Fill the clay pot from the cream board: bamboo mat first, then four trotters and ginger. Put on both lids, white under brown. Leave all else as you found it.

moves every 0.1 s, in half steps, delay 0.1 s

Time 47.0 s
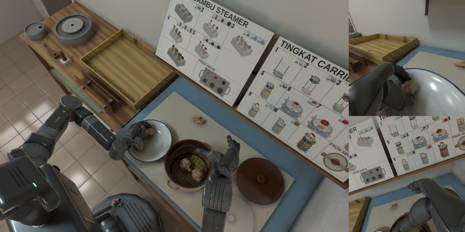C561 R533689329463561570591509540096t515488623i521606624m504606625r487607622l472604602e520723241 L462775382557579522514517402032t515476624i524429625m506429625r490460560l479461554e376731393

Lr500499498l500499498
L497494497
L496482496m500510496r499499498
L498462489500506500500
L503440479503514503500r500499499l500499499
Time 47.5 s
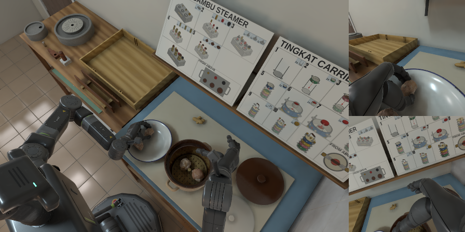C561 R533689329463561570591509540096t515488623i521606624m504606625r487607622l472604602e520723241 L462773382557580521513517402031t515476624i524429625m506429625r490458557l479459552e376730393

L511428471505524506500e508464515
L524432467507532507500e512460516
L533436465507538507500e513460515
L534442464507540507500e512464513
L534444466507540507500e511462512
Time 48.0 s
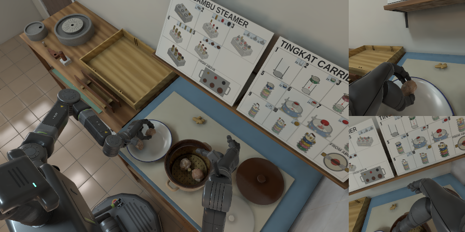C561 R533689329463561570591509540096t515488623i521606624m504606625r487607622l472604602e520723241 L468757374556582510487521403031t515476624i524429625m506429625r490458556l478458551e378722396

L534446466507538507500e512460511
L534448466505538509500
L536450465505540509500
L536456465507540507500
L537458467507538507500
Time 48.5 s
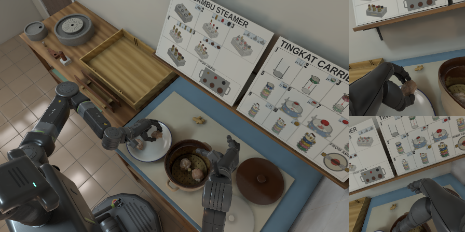C561 R533689329463561570591509540096t515488623i521606624m504606625r487607622l472604602e520723241 L477744365551586496453524415031t515476624i524429625m506429625r490458556l478458551e382713398

L537460467507538507500
L537462467505540509500
L534468466505538509500
L536474465507538507500e528468499
L536482465507538507500e530470497
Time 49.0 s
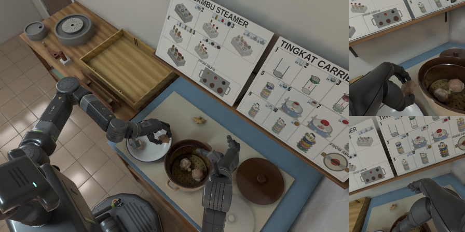C561 R533689329463561570591509540096t515488623i521606624m504606625r487607622l472604602e520723241 L486736356540590485425523438031t515476624i524429625m506429625r490458556l478458551e387705399

L536488468507538507500
L534494466505540509500t503480495i498511497r499499500
L534500466505540509500
L531506469507536507500
L527510470505532506500
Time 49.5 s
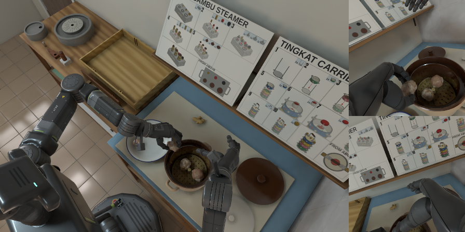C561 R533689329463561570591509540096t515488623i521606624m504606625r487607622l472604602e520723241 L496735347526594479407519469031t515476624i524430625m506429625r490457556l478458551e395699398

L521510476504526504500
L514508485503518503500
L506504492501510501500
L500500497500504500500
hold
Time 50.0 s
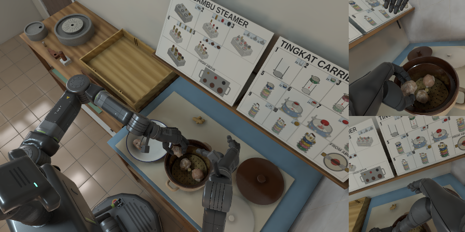C561 R533689329463561570591509540096t515488623i521606624m504606625r487607622l472604602e520723241 L500737342519595477402516486031t515476624i524430625m506429625r490457556l478458551e401698396

hold
L499498499
L499500499
L499502496501504501500
L500508492501508501500e506494497
L505514482503516503500
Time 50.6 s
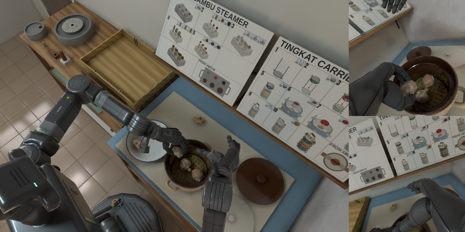C561 R533689329463561570591509540096t515488623i521606624m504606625r487607622l472604602e520723241 L500738342518596477402516488031t515476624i524430625m506429625r490457556l478458551e402698396

L507524475504522504500
L510532469505530506500
L513536464505534506500
L513538461507536507500
L512540460507536507500
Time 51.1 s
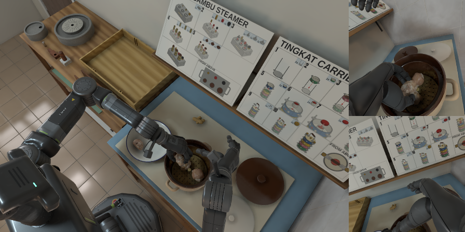C561 R533689329463561570591509540096t515488623i521606624m504606625r487607622l472604602e520723241 L502746335508597478401511512031t515476624i524430625m506429625r490457556l478458551e408699393

L513540461507536507500
L512542462505534509500
L510544464505534509500
L510548467505532506500
L507554475504524504500e533526473
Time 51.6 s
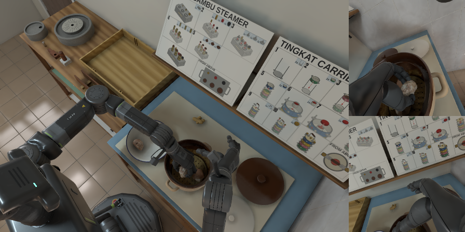C561 R533689329463561570591509540096t515488623i521606624m504606625r487607622l472604602e520723241 L506758325494598483410502543031t515476624i524430625m506429625r490457556l478458551e419704386

L504558483503516503500
L500550494
L497538500
L497522503
L497512500t502485496i499508498m500507498
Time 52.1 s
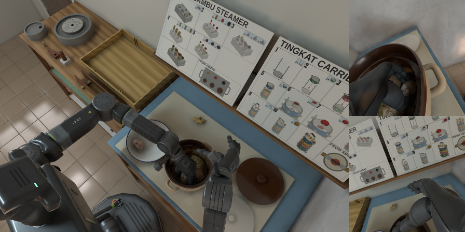C561 R533689329463561570591509540096t515488623i521606624m504606625r487607622l472604602e520723241 L507770322490598485414499551031t515476624i524430625m506429625r490457556l478458551e424711381

L499504499t501495499i499503499m500502499
L497504500t500501500i500499500m500499500
Lt500501500m500499500
Lt500501500i500498500m500498500
Lt500502500i500497500m500498500
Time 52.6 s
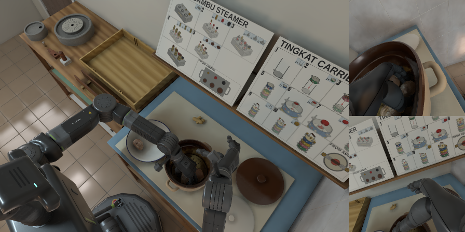C561 R533689329463561570591509540096t515488623i521606624m504606625r487607622l472604602e520723241 L507772322491598485414500551035t515478624i524429625m506428625r490457556l478458551e424712381

Lt500506500i500494500m500494500r500501501l500501501
Lt500509500i500492500m500492500r500500503
Lt500508500i500493500r500502506l501502505
Lr500501503l501501504
L496496501r501503504l501502504
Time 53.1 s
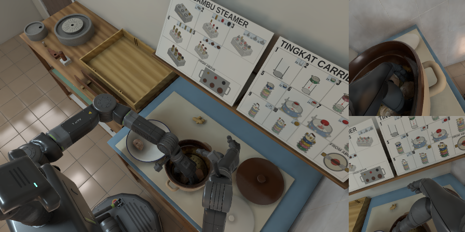C561 R533689329463561570591509540096t515488623i521606624m504606625r487607622l472604602e520723241 L507772322491598485414500551053t515487624i524419625m506419625r490459561l478460554e424712381

Lr501502503l501501503
Lr500501503
hold
Lr500500502l500500501
Lr500499502
L497492500l500499501
L497480500
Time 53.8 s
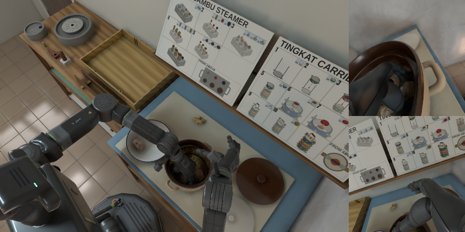C561 R533689329463561570591509540096t515488623i521606624m504606625r487607622l472604602e520723241 L506772322491598485414500551054t515488624i524419625m506419625r490460566l479462559e424712381

L500458506500498500500t500497500i500501500
L504436513497496500500t500491500i500504500m500503500r500500498l500500499
L506422524496490501500t500497500i500502500m500501500r500500499l500500501e492460512
L507418537493482501500t500502500i500500501r500500501l500500501e486456518
L499420547491476502500i500499500r500500501
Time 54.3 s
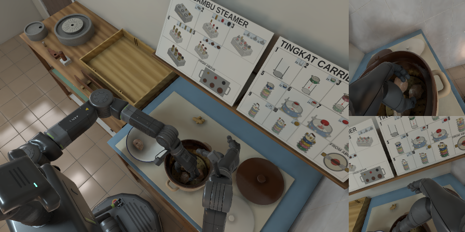C561 R533689329463561570591509540096t515488623i521606624m504606625r487607622l472604602e520723241 L508758326491598483412500547047t515483624i524421625m506420625r490460565l479461559e423706383

L487424552488472505500
L473426554487468504500m500500501
L457432557487464504500
L442444558487462504500
L430458557486462505500e409474539
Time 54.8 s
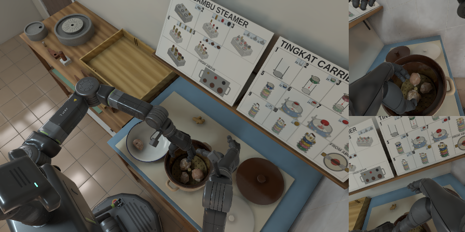C561 R533689329463561570591509540096t515488623i521606624m504606625r487607622l472604602e520723241 L502740339495595471402501520052t515487624i524420625m506420626r490460566l479461560e412697391

L422478554484464503500e402484535
L418492555486464502500
L412510555484462503500
L412524552486462505500
L411538548486464505500
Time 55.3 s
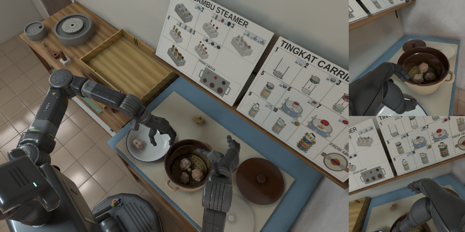C561 R533689329463561570591509540096t515488623i521606624m504606625r487607622l472604602e520723241 L482737353505590458401499486051t515487624i524420625m506420626r490460566l479461560e385694400

L411548548486464505500
L411556548484464506500
L413560546486462505500e393510483
L417562542486464505500
L426558537487468504500
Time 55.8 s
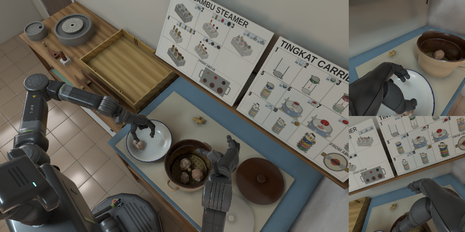C561 R533689329463561570591509540096t515488623i521606624m504606625r487607622l472604602e520723241 L460751366517585450411491455051t515487624i524420625m506420626r490460566l479461560e356699399

L440548530490474504500
L459532521493482504500
L477516510496490501500
hold
hold
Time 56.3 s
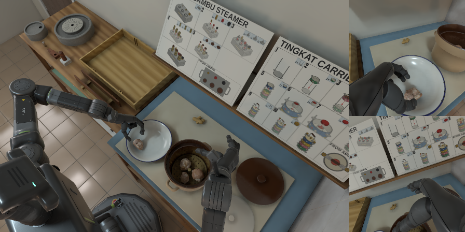C561 R532689329463561570591509540096t515488623i521606624m504606625r487607622l472604602e520723241 L449760372525581447421486441051t515487624i524420625m506420626r490460566l479461560e341700394

hold
hold
L500498497
L502498496
hold
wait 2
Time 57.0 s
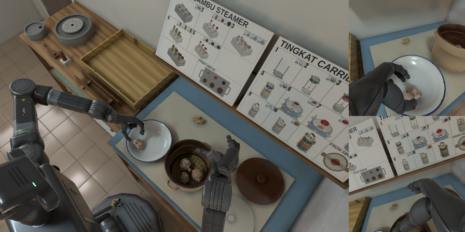C561 R532689329463561570591509540096t515488623i521606624m504606625r487607622l472604602e520723241 L449760371525581447421486441051t515487624i524420625m506420626r490460566l479461560e341700394

L502508496
L502518493
L501536489
L501548486t500497500i500502500m500503499
L502550485t500495500i500505500m500506499
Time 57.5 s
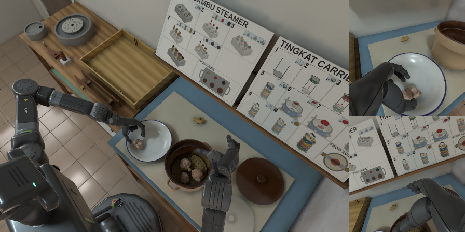C561 R533689329463561570591509540096t515488623i521606624m504606625r487607622l472604602e520723241 L449766370525581447421486441051t515487624i524420625m506420626r490460566l479461560e343702394

L501544486m500505500
L499530490t500496500i500504500m500504500
L500518492t500496500i500503500m500503500
Lt500499500i500501500m500501500
Lt500492499i499504500m500504499r500500498l500500498
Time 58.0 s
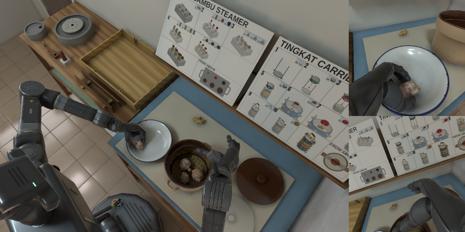C561 R533689329463561570591509540096t515488623i521606624m504606625r487607622l472604602e520723241 L450775367525581447421486441038t515480624i524427625m506427625r490460566l479461560e346706395

Lt501484497i499508499m500508498r500500497l501500497
Lm500508498r500500497
L499498499r500500497l501499497
Lt501487497i499508498m500508498r500500497
Lt501486497r500500497l500500498
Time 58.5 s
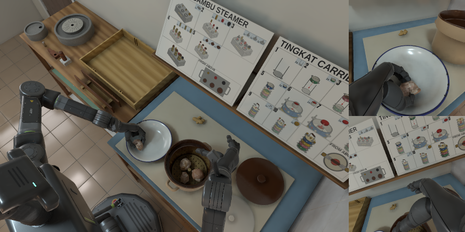C561 R533689329463561570591509540096t515488623i521606624m504606625r487607622l472604602e520723241 L450775367525581447421486441031t516475624i523429625m506430625r490460562l479460556e346706395

Li499509499m500508498r500500497l500500498
Lt501485497m500508498l500500498
Lt501484496r500499497l500499498
L499496499t501483496i499508498l500499498
L499488501m500509497
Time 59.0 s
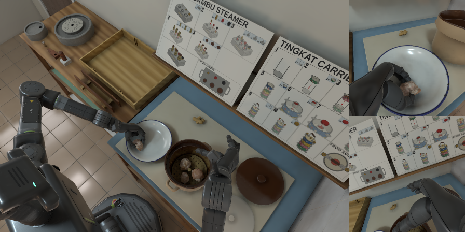C561 R533689329463561570591509540096t515488623i521606624m504606625r487607622l472604602e520723241 L450775367525581447421486441030t515475624i523430626m506430625r490459558l479459553e346706395

L501474504501502501500i499509497r499499499l500499499
L510452502506506500500t501482495l500499499
L521434497510512499500r499499499
L538424485516520497500t502481495m499510497r500499499e535480512
L554420473520526495500i499509498e554478518
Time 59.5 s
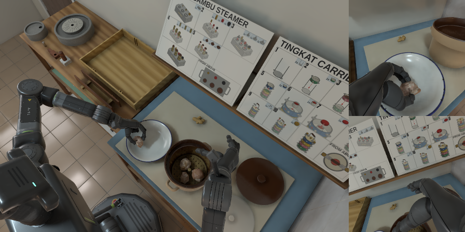C561 R532689329463561570591509540096t515488623i521606624m504606625r487607622l472604602e520723241 L453764368522584450418489445030t515475624i523430625m506430625r490458556l478458551e346704396

L561424466523530496500t502480494i499510498m500511496e571480519
L563430465523530496500r500499500e576476518
L560434465523530496500e577476514
L559436463523530496500
L559440463523530496500
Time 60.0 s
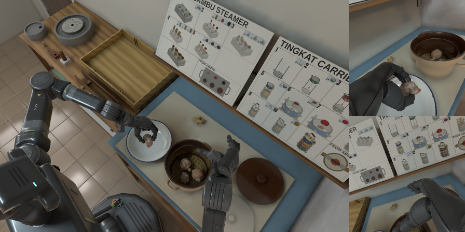C561 R533689329463561570591509540096t515488623i521606624m504606625r487607622l472604602e520723241 L468747360514592463406501467030t515475624i523430625m506431625r490457556l478458551e363698400

L559446463524530494500
L559452463524530494500
L559458463524530494500
L554468465523530496500
L553478466523530496500e574474484
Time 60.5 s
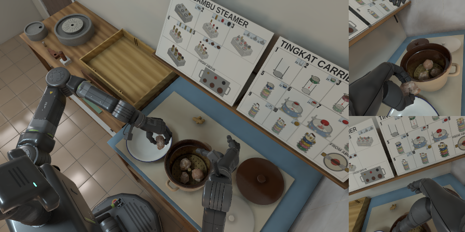C561 R533689329463561570591509540096t515488623i521606624m504606625r487607622l472604602e520723241 L483735352510598480401509495029t515475624i523430625m506431625r490457556l478458551e384691400

L551490467523530496500
L550500469524530494500
L544510471523528496500
L535514476519524497500
L523514484513516496500
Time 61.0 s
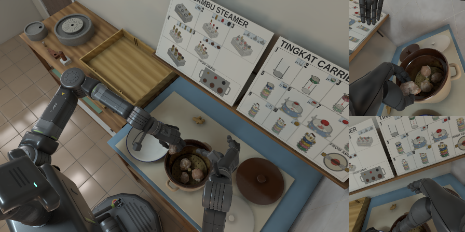C561 R533689329463561570591509540096t515488623i521606624m504606625r487607622l472604602e520723241 L496735345510600498403510523029t515475624i523430625m506431625r490457556l478458551e401687396

L513510491507510496500
hold
L500498500
hold
hold
hold
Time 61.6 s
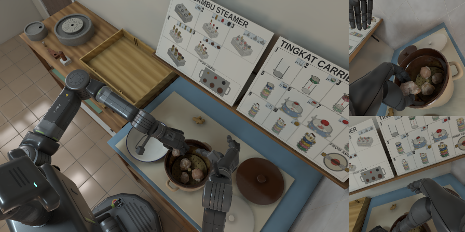C561 R533689329463561570591509540096t515488623i521606624m504606625r487607622l472604602e520723241 L499737343511599502405510530029t515475624i523430625m506431625r490457556l478458551e406688394

hold
hold
L494498500
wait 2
L497498500501500501500
Lt503480494m499511496
hold
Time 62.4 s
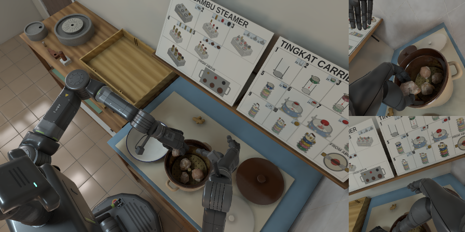C561 R533689329463561570591509540096t515488623i521606624m504606625r487607622l472604602e520723241 L499737343511599502405510530029t515475624i523430625m506431625r490457556l478458551e405688394

L500500500501502499500
L504504499503506497500
L513514496506512497500
L523524496511518498500
L533534495516526497500
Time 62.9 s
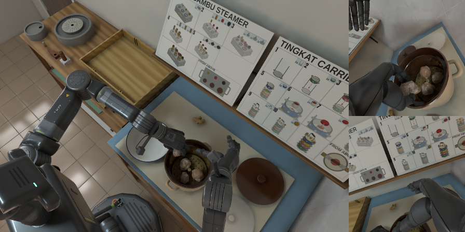C561 R533689329463561570591509540096t515488623i521606624m504606625r487607622l472604602e520723241 L500738343512599504406510534029t517475624i523430625m506431625r490457556l478458551e407689394

L538540495517530495500e539514481
L540544494519532494500t500480494e542516478
L541544495519534494500
L540548494519534494500
L538550495519532494500
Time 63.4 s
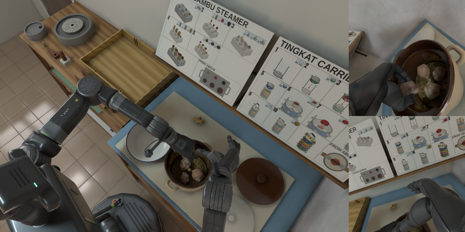C561 R533689329463561570591509540096t515488623i521606624m504606625r487607622l472604602e520723241 L511749342518597515419506559029t516475624i523430625m506431625r490457556l478458551e416693389

L533556495516528494500
L524562497512520495500
L513560499509512498500
L503548500504506499500e509524489
L497532500e507514493
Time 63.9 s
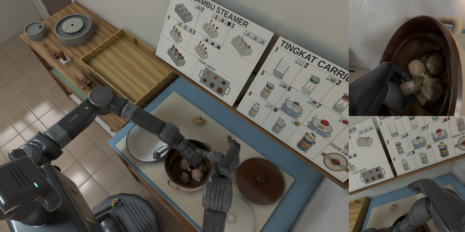C561 R533689329463561570591509540096t515488623i521606624m504606625r487607622l472604602e520723241 L519765342525594523434500575029t516475624i523430625m506431625r490457556l478458551e424702383

L497518500
L497510500t500490498i500505499m500506498
L497506500t501500500i501500500m500501500
Lt500501500i500499500m500499500
Lt501501500i500498500m500498500
